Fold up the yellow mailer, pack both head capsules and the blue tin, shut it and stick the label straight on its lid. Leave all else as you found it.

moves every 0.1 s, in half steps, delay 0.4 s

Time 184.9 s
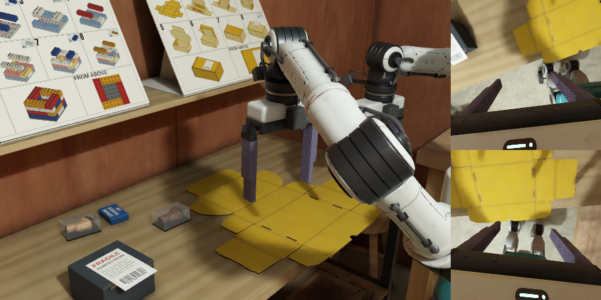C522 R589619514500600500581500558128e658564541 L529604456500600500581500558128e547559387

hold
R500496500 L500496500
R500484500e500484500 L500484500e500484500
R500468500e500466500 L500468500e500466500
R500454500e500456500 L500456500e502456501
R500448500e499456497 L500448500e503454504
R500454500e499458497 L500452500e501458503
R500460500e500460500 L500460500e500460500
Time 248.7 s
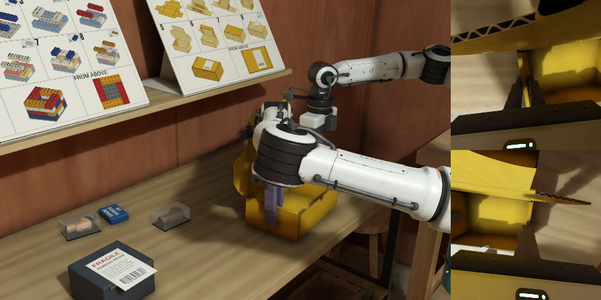C522 R562637547499600500558500582000e636565559 L532649503503600504557495582017e527573427

hold
L496510495496500500493
L496510495496500500494
hold
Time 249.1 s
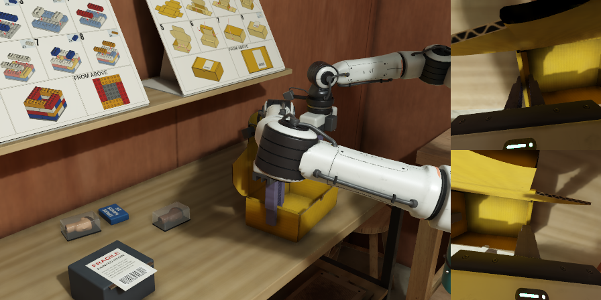C522 R562637547499600500558500582000e636565559 L532648503501600502557498582015e527573428

hold
L496516495485500508500
L494520495470500518500
L493524492462502525495
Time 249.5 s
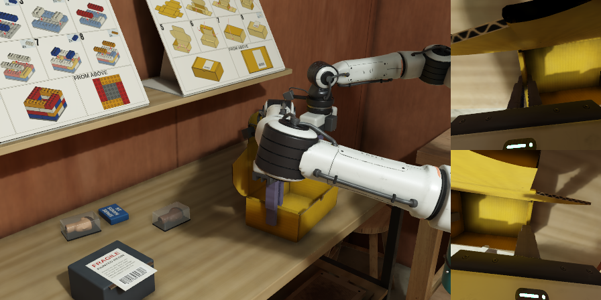C522 R562637547500600500558500582000e636565559 L532649502500600500557500582009e527573428

L491526491462502525494
L495526493473500517492
L496524495485500508510
L496520495
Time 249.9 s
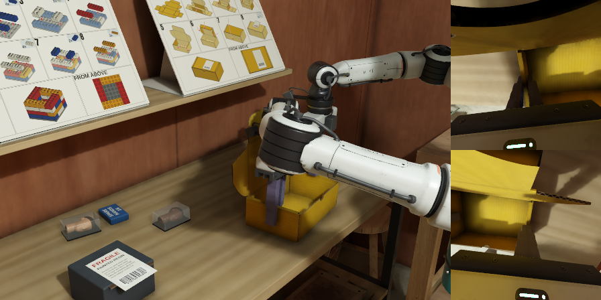C522 R562637547499600500558500582000e636565559 L532649502494599491556511582013e529571435

L496504500
hold
L499492502503500499500
L502468505517500489500e485478460
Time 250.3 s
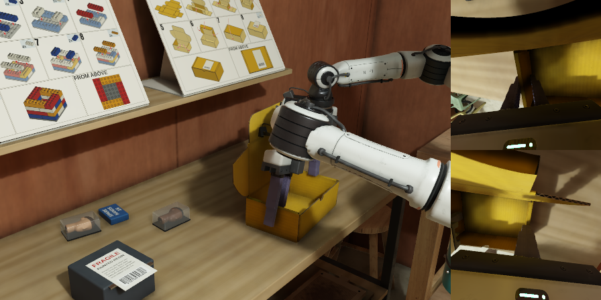C522 R562637547500600500558500582000e636565559 L531651501483595474554531578030e534572446

L504440509530500477500e473470427
L503428508534500475500
L501436507530500477470
L500464504518500487500
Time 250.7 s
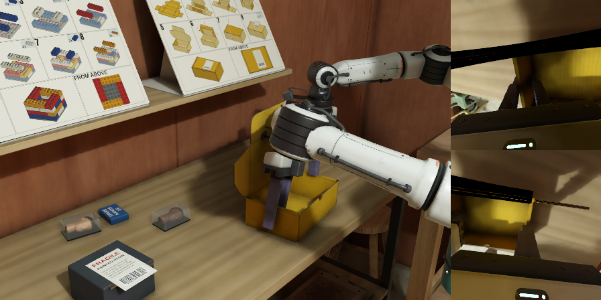C522 R562637547500600500558500582000e636565559 L531649501484596476555529578030e533569442

L500490504
L500502504
hold
hold
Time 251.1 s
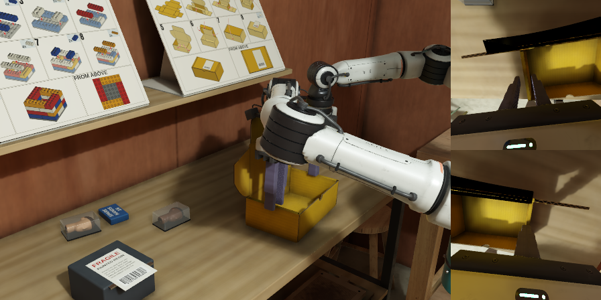C522 R562637547500600500558500582000e636565559 L532636502499600497557503582030e529567429

hold
L499506502
L499512502
L497520501
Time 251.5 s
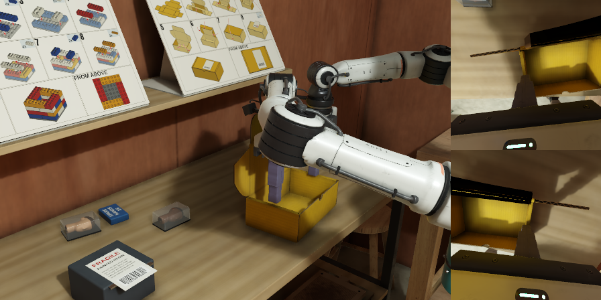C522 R562637547500600500558500582000e636565559 L532634503500600500557500582000e528567428

L497524501
L497530501
L497538501
L496540498
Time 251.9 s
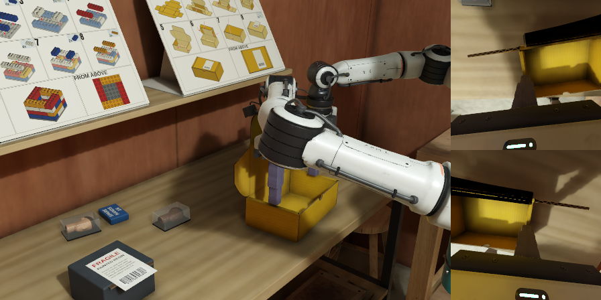C522 R562637547500600500558500582000e636565559 L532636503500600500557500582000e528567428

L496540498
hold
hold
hold
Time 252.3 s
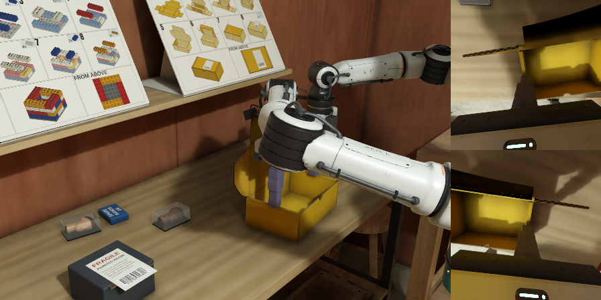C522 R562637547499600500557500582000e636565559 L532637503500600501557500582000e528568428

R504494497 L503496495e503488495
R507468495 L505454487
R510454494 L492432473504502505500
R515458490503502504500 L472440454507502508500
R515474492504502505500 L443458427507502508500
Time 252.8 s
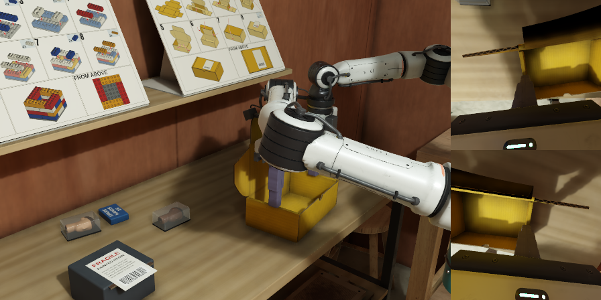C522 R562637547499600500557500582000e637565559 L532637503500600500557500582000e528567428

R520484497504502505500 L421466404507504508500e492498387
R526486498504504505500 L411468390508504511500e499506377
R531484501503504506500 L409474385506504510500e507518384
R536488505503504506500 L414482396506504510500e513524398
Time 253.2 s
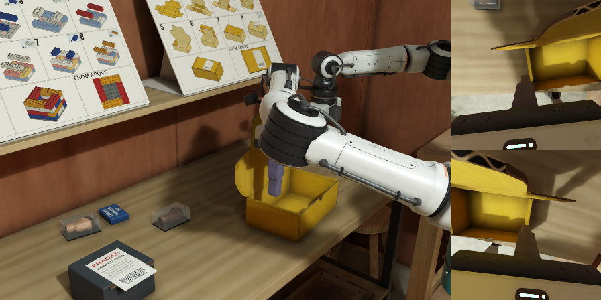C522 R565630546499600500558500582000e639561559 L530626497497600502558500582000e528563420

R538488509504504505500 L425486415506502510540e515522420
R545490510504504505500 L444490448506502510540
R550490513504502505500 L461498480506504510540
R552492516504502505500 L468506513506504510540
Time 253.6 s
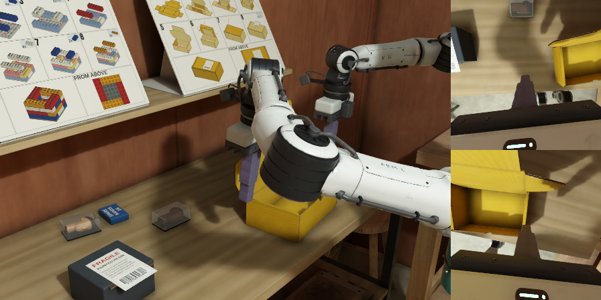C522 R570626545494600504560500580000e647557562 L511619473490599509560499580000e528565394

R556492518504504505500 L466512534506502510540
R560494518504504505500 L460520554506502510540
R566494521504504505500 L455524569506504510540
R569496523504504505500e581504509 L450532587507504508540
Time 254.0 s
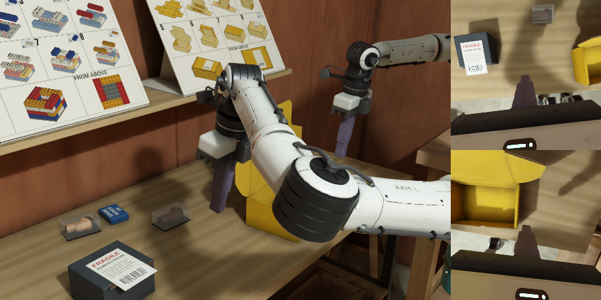C522 R581623548489599508562500579000e662555567 L498617461483597515563499578014e530570381

R573498525504504505500 L448538604509502509534
R576498527504502505500 L449546622508502511500e485506601
R578498528504502505500 L454548634508502511500e492510613
R567500524504504502500 L466542620507502508500e500514608
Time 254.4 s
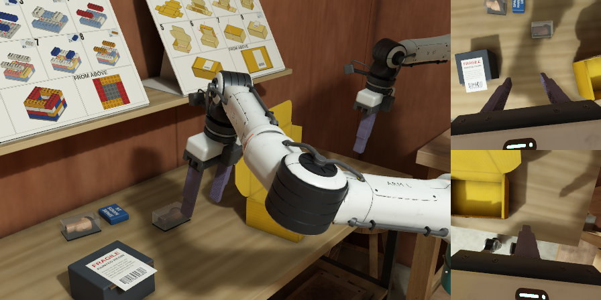C522 R593621552485598512564500577000e674556570 L490621471477595520564500577084e528570388

R548500516502502501500 L478534593505502507500
R526500507 L489518551
L498504517
L499500502
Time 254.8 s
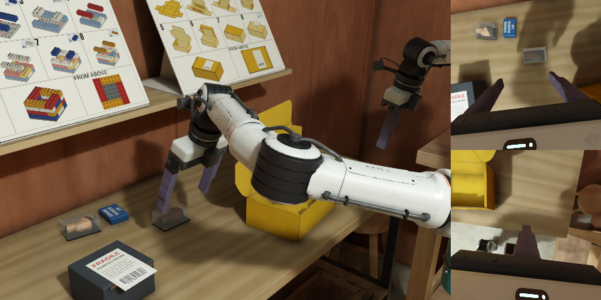C522 R610621558481597516566501575000e694561571 L478631497471593525566500575118e525572410

hold
hold
hold
R500500500 L501500498
